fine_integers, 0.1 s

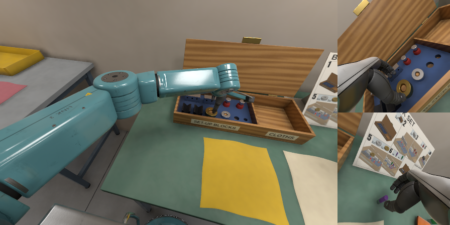R 513 -602 85, 3 -2 -100, 81 -58 3, 34, tips 15 22 124, 21 71 125, 4 72 125. L 593 -94 90, 2 0 -100, -100 9 -2, 59, tips 15 -10 124, 21 -84 125, 4 -84 126. Base. Head 12 48. Camera 149 17 492, 66 14 -74, 21 -98 0
51309,-60244,8514,27660,14275,261,3430,1521,2223,12434,2099,7130,12493,385,7176,12548,59301,-9448,8954,-21069,23109,-182,5916,1500,-974,12428,2146,-8354,12546,372,-8427,12551,0,0,0,2111,8356

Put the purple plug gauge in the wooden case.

51303,-60245,8531,27659,14275,263,3432,1534,2189,12440,2096,7144,12494,388,7144,12478,59063,-9294,9354,-21064,23110,-177,5311,1500,-1475,12428,2146,-7954,12546,372,-7927,12551,1,0,0,2115,8349
